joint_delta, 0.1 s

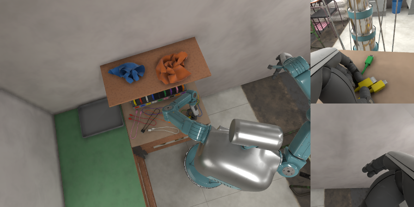R joints 136 7 -80 62 -90 102 -124, 472 -24 654, 0 0 -100, 100 0 0, 96, tips 15 -12 123, 21 106 124, 4 106 125. L joints 24 49 -49 82 86 -91 -79, 240 322 -3, -43 26 -86, 31 94 12, 3, tips 18 -34 105, 19 -60 106, 7 -44 70. Torso joints 409. Base. Camera -225 274 1653, 27 21 -94, 39 -92 -9

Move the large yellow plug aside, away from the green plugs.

R501496500495500500498500 L499498496492491504496497t500493497i501506499m500500497 B500500500
